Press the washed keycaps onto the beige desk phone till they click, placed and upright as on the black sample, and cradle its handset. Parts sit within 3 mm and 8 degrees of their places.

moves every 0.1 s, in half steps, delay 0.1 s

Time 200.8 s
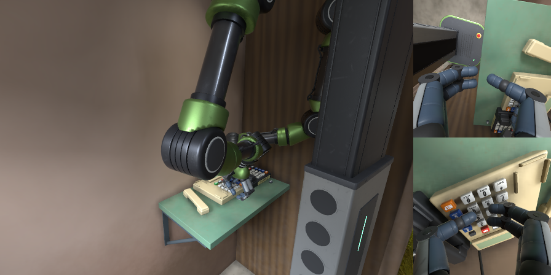C518 R532636490476597506415482451017t500482630i512518631m488514629e608551454 L531617430501600500429500570014t500516630i512485631m488486630e497538348

R501502498
R499484496t500496504
R499480496t500496505
Rt500496504
Rt500499500
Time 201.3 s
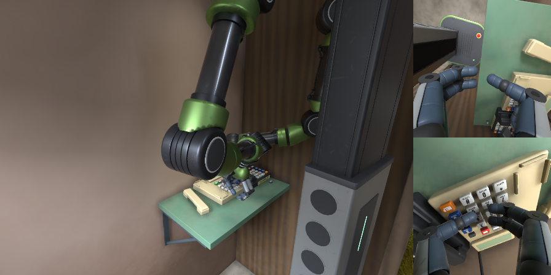C518 R532637489476597506415481451018t500482630i512517631m488516631e608551454 L531617430501600500429500570014t500516630i512485631m488486630e497538348

Rt500501499
hold
R502498501t500501499
hold
R504494501t500499500i500501500m500502500
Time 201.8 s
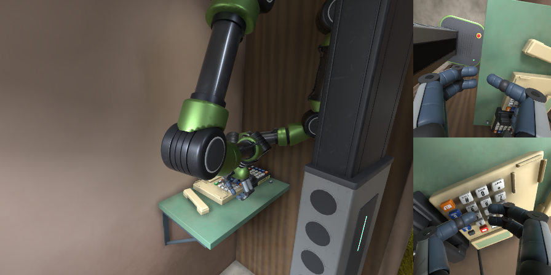C518 R532636489475597506415481451018t500482630i512517631m488516631e609551454 L531617430501600500429500570014t500516630i512485631m488486630e497538348

R517476507503504503500t500499500
R540458515509512504500
R579454529521524508500
R616460545530536510500
R646476557540544513500
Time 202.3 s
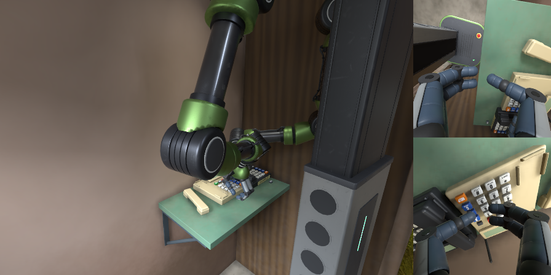C518 R539630492474595514412482456020t500481630i512518631m488518631e615551452 L531617430501600500429500570014t500516630i512485631m488486630e497538348

R663488564544550512500
R671496566547552510500
R670504568550554507500
R663520566548552505500
R651540563545548502500
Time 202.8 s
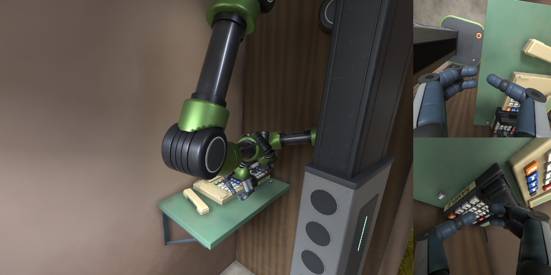C518 R571628506478584550403484484020t500481630i512518631m488518631e637547442 L531617430501600500429500570014t500516630i512485631m488486630e497538348

R622554549537538500500
R588558534528528497500
R551544520
R524526511
R509510504502504499500
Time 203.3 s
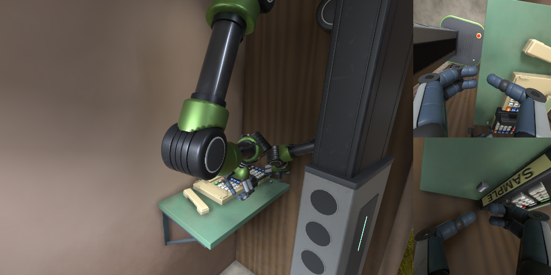C518 R592637515492571570401486503020t500481630i512518631m488518631e637546436 L531617430501600500429500570014t500516630i512485631m488486630e497538348

hold
hold
hold
R500516500
R500530500
R500536500
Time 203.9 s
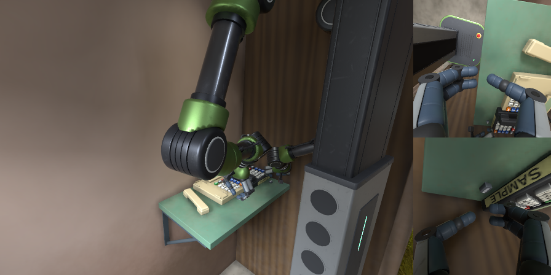C518 R593638515493571570401487504020t500481630i512518631m488518631e636546436 L531617430501600500429500570014t500516630i512485631m488486630e497538348

R501534498
R501526498
R500518500
R502510499
R502506499
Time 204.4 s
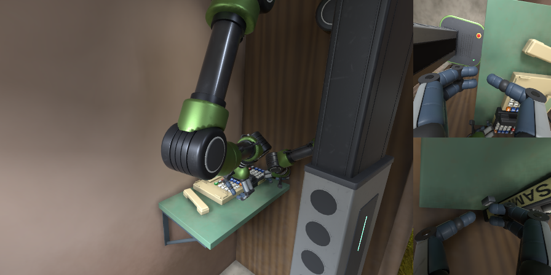C518 R592644516493571571401487504020t500481630i512518631m488518631e633547439 L531617430501600500429500570014t500516630i512485631m488486630e497538348

hold
R502504499
Ri500500501
R502504499500500500500
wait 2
R505504489i500500502
R508504479
R511504468
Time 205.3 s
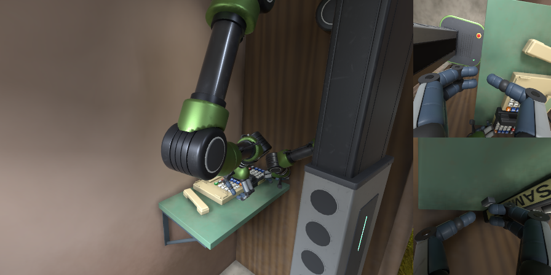C518 R592644515493570571401486504020t500481630i512518630m488518631e633547439 L531617430501600500429500570014t500516630i512485631m488486630e497538348

R515504460
R513504458
R512504464
R509496475
R508490486
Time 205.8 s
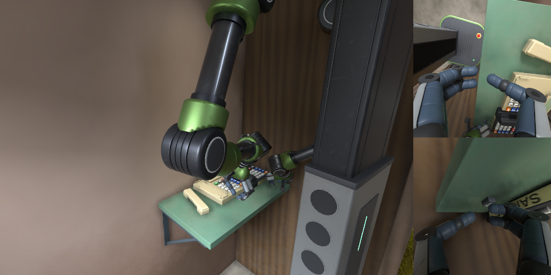C518 R594644509493570571401486504020t500481630i512518631m488518631e638546440 L531617430501600500429500570014t500516630i512485631m488486630e497538348

R503488495i500500501
Ri500500499
hold
hold
hold
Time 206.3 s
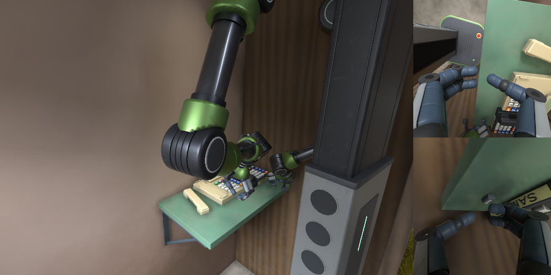C518 R595643507493571571401486504020t500481630i512518631m488518631e640545440 L531617430501600500429500570014t500516630i512485631m488486630e497538348

R498500499490516499500t500497500i500503500m500503500
R496500499477538500500
R490500499457568505500
R487500501443594514500
R485500500434610524500
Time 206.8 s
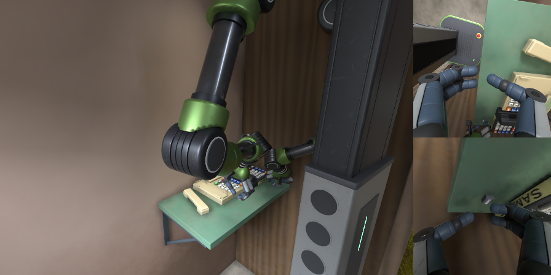C518 R595643507504577563403487522025t500478630i512521631m488521631e635547440 L531617430500600500429500570014t500516630i512485631m488486630e497538348

R485500502435614535500
R489498503445598535500
R493498502460578533500
R498498501476548521500
R500500500489526511500
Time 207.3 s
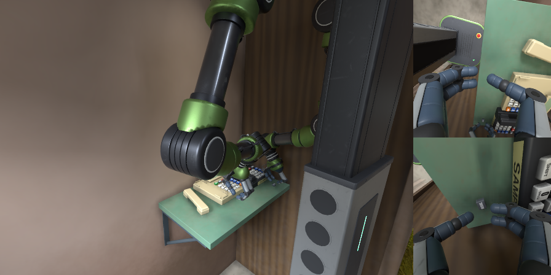C518 R592644506514598516448494585026t500478630i512521631m488521631e617550446 L531617430501600500429500570014t500516630i512485631m488486630e497538348

hold
hold
hold
hold
R500508500500496500500t500505500i500495500m500495500
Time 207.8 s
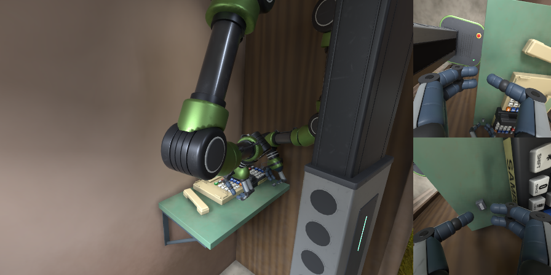C518 R592644506512599512454495589026t500478630i512521631m488521631e616550447 L531617430501600500429500570014t500516630i512485631m488486630e497538348

R500518500
R500520500500496500500t500505500i500495500m500495500
R501518498t500505500i500495500m500495500
R501510498502498501500t500505500i500495500m500495500
Rt500505500i500495500m500495500
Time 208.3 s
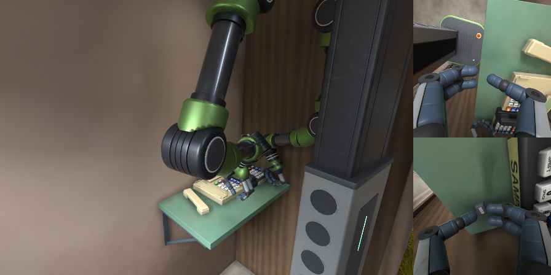C518 R592647506512599512452495588013t500485630i512515631m488515631e615550448 L531617430501600500429500570014t500516630i512485631m488486630e497538348

Rt500505500i500495500m500495500
Rt500503500i500498500m500495500
Rt500499500i500500499m500495500
Rt500499499m500495500
Rt500503498i500497498m500500499
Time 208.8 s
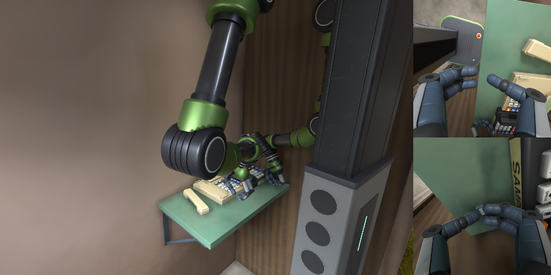C518 R592647506512598513452494587005t500488630i512513631m488508631e615550448 L531617430501600500429500570014t500516630i512485631m488486630e497538348

Rt500505498i500496499m500499499
hold
Ri500496498m500499499
Rt500504498i500495497
Ri500494497m500499499
Rt500505497
R500498500
R498484499502496501500
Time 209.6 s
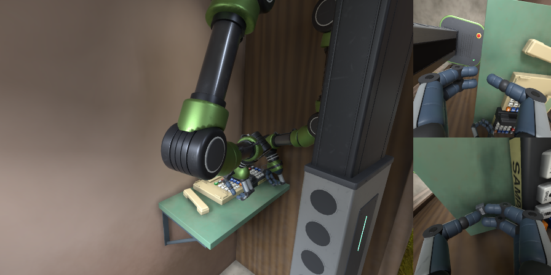C518 R592647506512598513452494587002t500490629i512513631m488506629e615550448 L531617430501600500429500570014t500516630i512485631m488486630e497538348

R494462500509490504500
R484434498515474506500
R472408497519458507500
R457404499517434505500
R440420499513414499500
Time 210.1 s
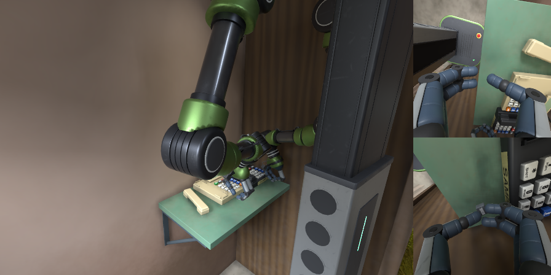C518 R590638506507598520442488581002t500490629i512513632m488506629e620550442 L531617430501600500429500570014t500516630i512485631m488486630e497538348

R425446501508394494500
R415472502504378491500
R408488505503370488500i500493496
R405496506503364488500
R404498504503364488500
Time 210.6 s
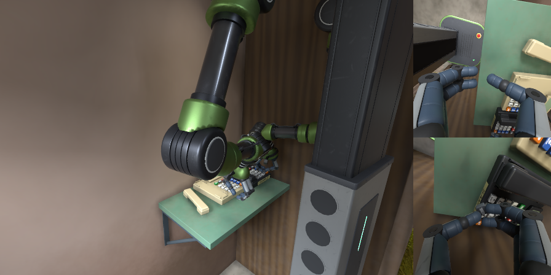C518 R574628506492596526403486521002t500490629i512513632m488506629e625549442 L531617430501600500429500570014t500516630i512485631m488486630e497538348

R404498504503362490500
R404498504503362490500
R404498504503362490500
R403498506503362490500
R403498506500362492500
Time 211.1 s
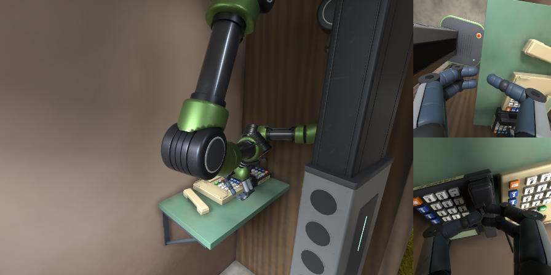C518 R554627507480597512427493433002t500490629i512513632m488506629e624550446 L531617430501600500429500570014t500516630i512485631m488486630e497538348

R405498506500366492500
R409498507502372494500
R419506508501386496500
R432522507500404500500
R447534507500428500500
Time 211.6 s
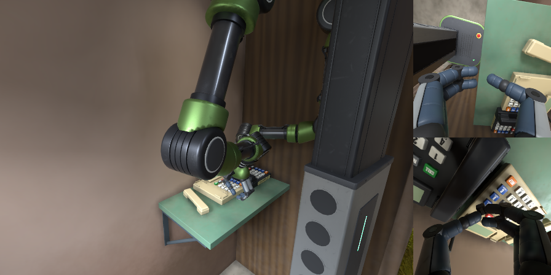C518 R537627507483598495501495400002t500490629i512513631m488506629e617550450 L531617430501600500429500570014t500516630i512485631m488486630e497538348

R464544503499450502500
R479538503499470502500
R491524502499484502500
R498510499
hold
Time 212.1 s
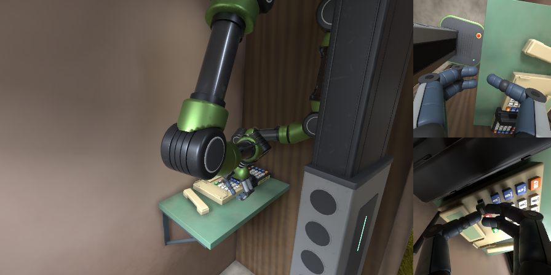C518 R528634508488599488543495410002t500490629i512513631m488506629e611551454 L531617430501600500429500570014t500516630i512485631m488486630e497538348

hold
Rt500504498i500492495
hold
hold
R502506501
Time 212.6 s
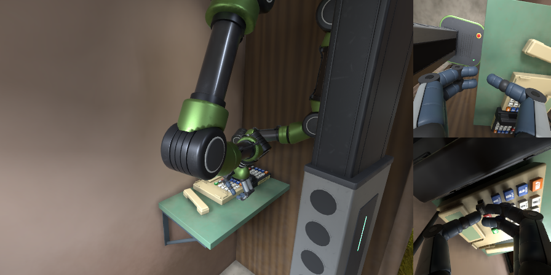C518 R528635508487598488545495411002t500490629i512513631m488506629e611551454 L531617430501600500429500570014t500516630i512485631m488486630e497538348

R502510501
R502512501
R501510498
R501508498
hold
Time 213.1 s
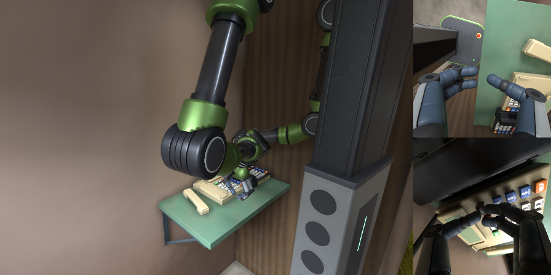C518 R528637508487598488545495411002t500490629i512513631m488506629e610551455 L531617430501600500429500570014t500516630i512485631m488486630e497538348

hold
hold
Ri500493497
hold
Rt500503499i500497499
R502502501t500499500i500499500
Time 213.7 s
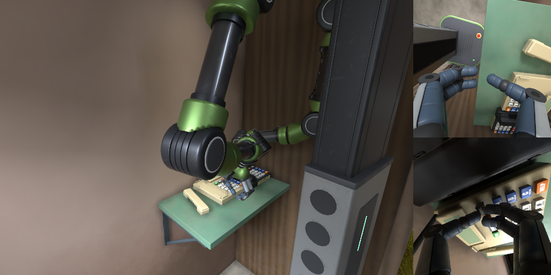C518 R528638508487598488545495411002t500490629i512512630m488506629e610551455 L531617430501600500429500570014t500516630i512485631m488486630e497538348

R502496501497500497500t500498500i500502500m500502500
R501488502489498493500t500497500i500503500m500503500
R503482495484498492500t500496500i500505500m500505500
R511484482480496491500t500496500i500503500m500507501
R514498477482496491500i500501500m500506501
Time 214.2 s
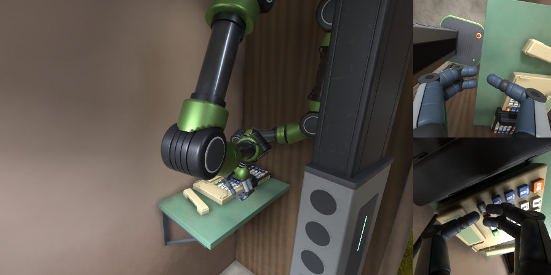C518 R528637508489598485545491411006t500487630i512514630m488507629e608551456 L531617430501600500429500570014t500516630i512485631m488486630e497538348

R513520483i500499500
R506532491m500503501
R503528497
R505514495
R506490493t500496503
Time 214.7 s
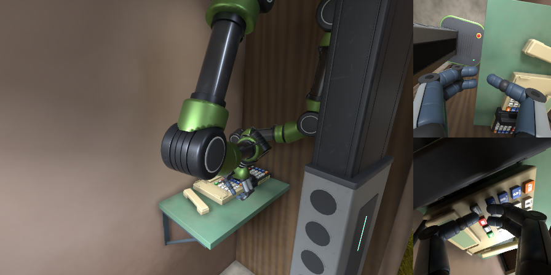C518 R529638506494597476546482413011t500487627i512515630m488515630e606550457 L531617430501600500429500570014t500516630i512485631m488486630e497538348

R506480493t500495504
Rt500496504
R502486499t500499502 L502498499
Rt500501500
R502496499
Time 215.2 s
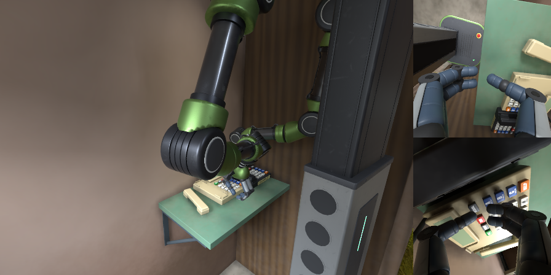C518 R529636505494597476546481413015t500483631i512515630m488515631e608551456 L531617430501600500429500570014t500516630i512485631m488486630e497538348

Rt500501499
hold
hold
R512478495500506500500 L490506508500490500500t500508500i500492500m500491501
R523452490502514501500 L474512520499476502500t500516500i500483500m500483501
R547422479504530499500 L447526544499452502500t500519505i500480505m500480506
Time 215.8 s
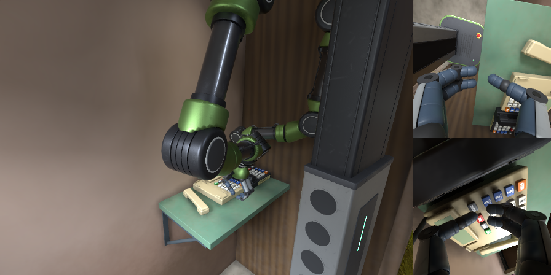C518 R530634505494597476545481413014t500484630i512515630m488515631e608551456 L530617430501600500427501568021t500520630i512482631m488482631e497538348

R573404467507546498500 L425538565499428502500
R602404457507564496500 L404550582502410501500
R625416448510578494500 L391556591501398502500m500497501
R640444442508588492500 L381560597501394502500t500501500
R644470439509594490500 L379560598499392502500
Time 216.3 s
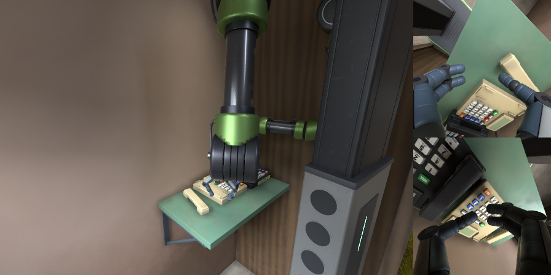C518 R547617498488598484509485401014t500484630i512515630m488515631e625549445 L513626444501600500402501521055t500536635i512464636m488464636e518545356

R646488439507596487500 L381558597499394502500
R648496440507598487500 L389552591499402502500
R648500440506598485500 L409540571499420504500
R649500438504596485500 L435528549499442504500
R647500437502596484500 L462514525499466502500
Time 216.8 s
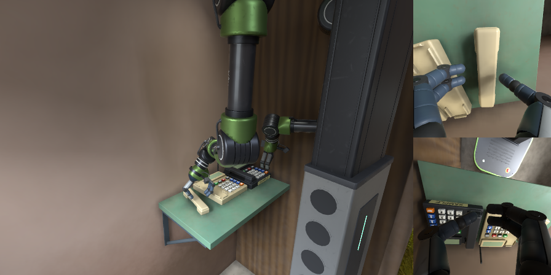C518 R576615486489599497444491417014t500484630i512515630m488515631e647542436 L492637462501600500410501456056t500537635i512464636m488464636e523551388

R644500439500592485500
R631504444500584485500 L495500503
R610508451497572487500
R580510463498552491500 L500500500
R554512475498536493500
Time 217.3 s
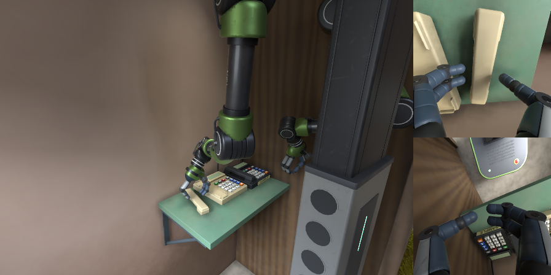C518 R603615475498600501407498462014t500484630i512515630m488515631e658534427 L488638465500600500415500447056t500537635i512464636m488464636e521550396

R528508487
R514504493499510498500
hold
hold
R501500498
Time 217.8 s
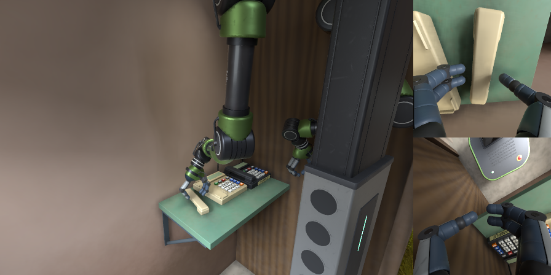C518 R608616473500600500404500474014t500484630i512515630m488515631e658532421 L488638465500600500415500447056t500537635i512464636m488464636e521550396

hold
L501506498500502500500t500495495i500505495m500505495
L499518498500504500500
L498530499500506500500
L498536499t500496498i500504498m500503498
L500534500i500504499m500503499
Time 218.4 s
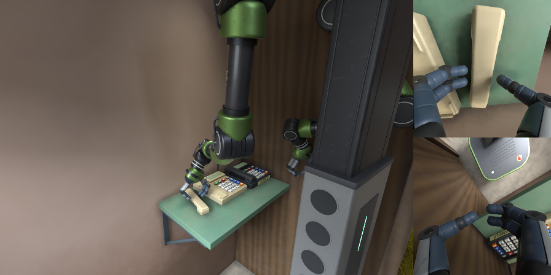C518 R608617473500600500404500474014t500484630i512515630m488515631e658532421 L488641465500600500414500449045t500532630i512469631m488469632e521550397

L501526498t500495500i500505500m500504500
L501516498t500495500i500505500m500505500
Lt500495500i500505500m500505500
Lt500498500i500501500m500505500
Lt500497499i500502499m500502499
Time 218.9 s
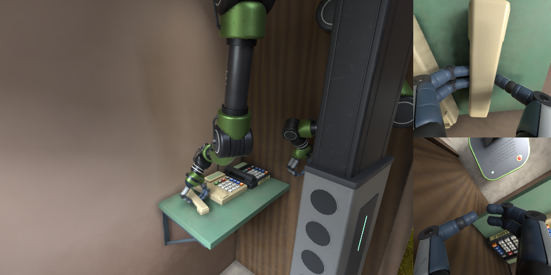C518 R608617473500600500404500474014t500484630i512515630m488515631e658532421 L488646465500600500414500449035t500526630i512474631m488474631e521550399

Lt500491495i500507497m500506497
Lt500485492i500511495m500510495
Lt500484491i500512495m500512495
Lt500485493
Li500512496
hold
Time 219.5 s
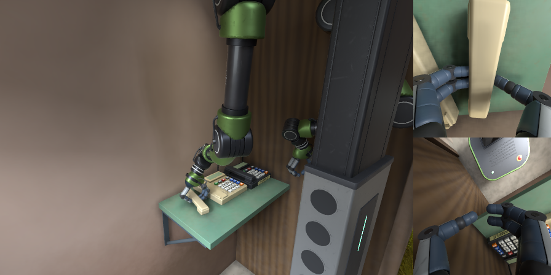C518 R608617473500600500404500474014t500484630i512515630m488515631e658532421 L488646465500600500414500449032t500524628i512475630m488475630e521550399

hold
L500496500
L502490501
L511468511500496500500
L525444523500492500500
L543418542500484500500
L559406557500478500500
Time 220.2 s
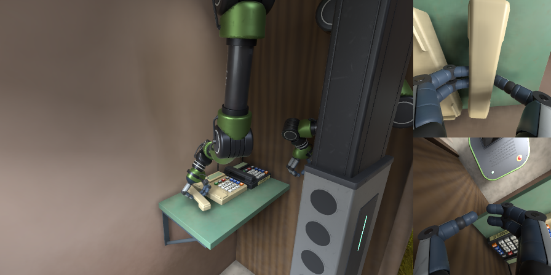C518 R608617473500600500404500474014t500484630i512515630m488515631e658532421 L490640467500600500415500447032t500524628i512475630m488475630e521550399

L569426568500474500500
L573460569500472500500
L563496560498476499500
L549516548498482499500
L530516529
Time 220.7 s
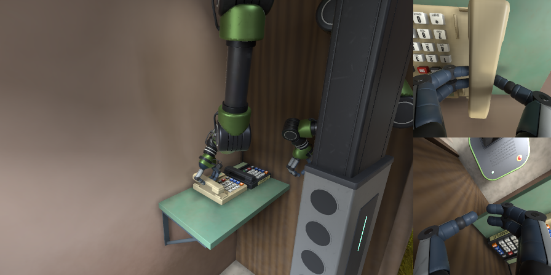C518 R608617473500600500404500474014t500484630i512515630m488515631e658532421 L503631480499600500425499433032t500524628i512475630m488475630e522548408

L515510512501494498500
hold
hold
hold
hold
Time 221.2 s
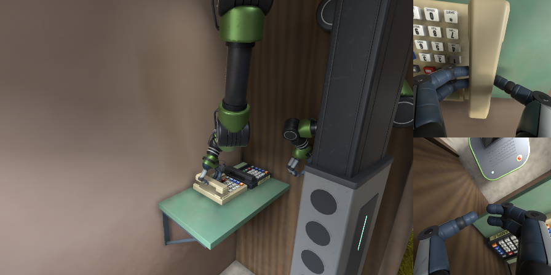C518 R608617473500600500404500474014t500484630i512515630m488515631e658532421 L506633482500600500428500431032t500524628i512475630m488475630e522547414

hold
L498506499
L498514499500502500500
L499520498
L499520498t500487494i500513495m500512495
L501516498
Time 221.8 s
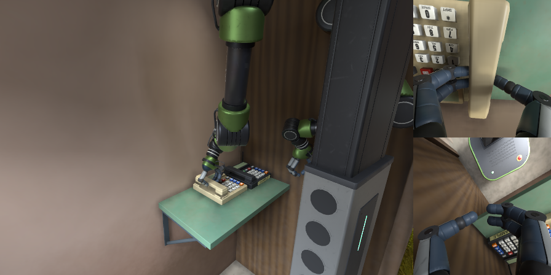C518 R608617473500600500404500474014t500484630i512515630m488515631e658532421 L506635482500600500428500431032t500524628i512475630m488475630e522547415

L501514498
L501512498
L501510498
hold
hold
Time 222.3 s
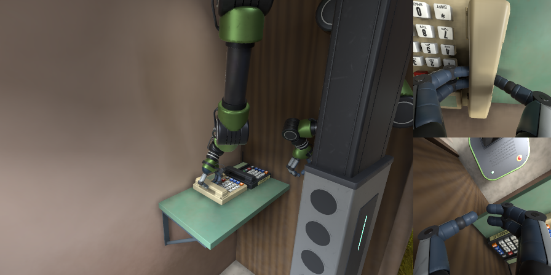C518 R608617473500600500404500474014t500484630i512515630m488515631e658532421 L506638482500600500427500431032t500524628i512475630m488475630e522546416

hold
L501500498t500490496i500509497m500509497
L501498498t500496499i500503499m500503499
Lt500501500i500499500m500499500
L501494498t500502500i500498500m500498500
L501488498t500503499i500497500m500497500
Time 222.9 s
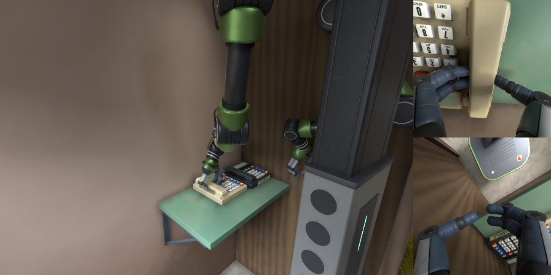C518 R608617473500600500404500474014t500484630i512515630m488515631e658532421 L506638482500600500427500431035t500526629i512474630m488474630e522546416

L501478498t500503499i500496500m500496500
L501460498t500508503i500493503m500493503
L499446498
L499438498t500505503
L499436498
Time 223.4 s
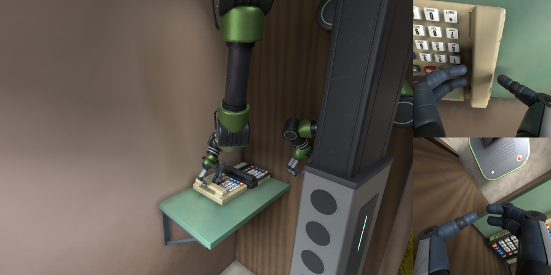C518 R608617473500600500404500474014t500484630i512515630m488515631e658532421 L506632482500600500427500431049t500533631i512468632m488468633e522547414

L501436498
L501442498
L501458498
L501476498
hold
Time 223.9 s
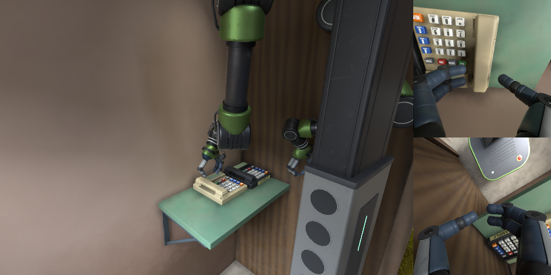C518 R608617473500600500404500474014t500484630i512515630m488515631e658532421 L506620482500600500427500431051t500535632i512466633m488466633e522548410

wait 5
L498498499
hold
hold
L499500498
hold
hold
L499496473500506500500
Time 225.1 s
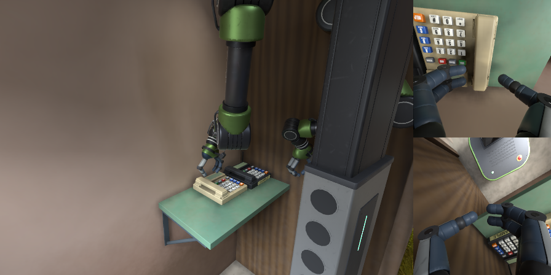C518 R608617473500600500404500474014t500484630i512515630m488515631e658532421 L506619482500600500427500431051t500535632i512466633m488466633e522548410

L500490446500512500500
L499484402500520500500
L497478369500528500500
L498476344500534500500
L497474340500534500500
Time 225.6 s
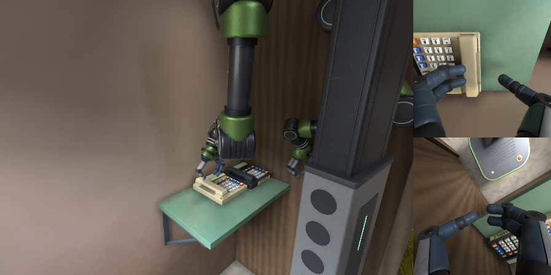C518 R608617473500600500404500474014t500484630i512515630m488515631e658532421 L505617467500600500420500440051t500535632i512466633m488466633e523550396

L497476361500530500500
L498482392500524500500
L499488434
hold
hold
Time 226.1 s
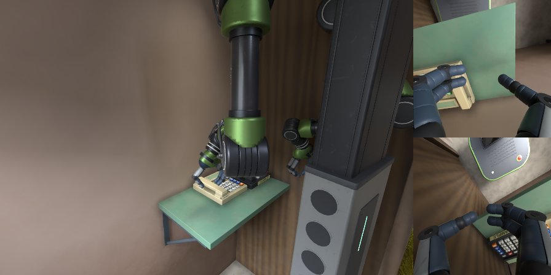C518 R608616472500600500404500474014t500484630i512515630m488515631e658532421 L505613445500600500411500455051t500535632i512466633m488466633e524548367

hold
hold
hold
hold
hold
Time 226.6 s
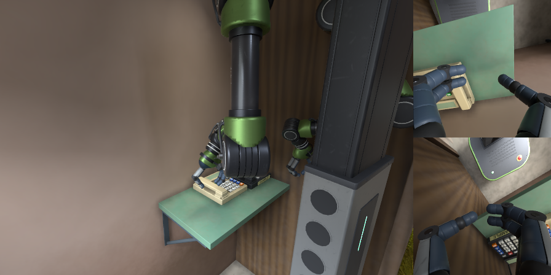C518 R608617473500600500404500474014t500484630i512515630m488515631e658532421 L505613443500600500410500455051t500535632i512466633m488466633e524548365

hold
hold
hold
hold
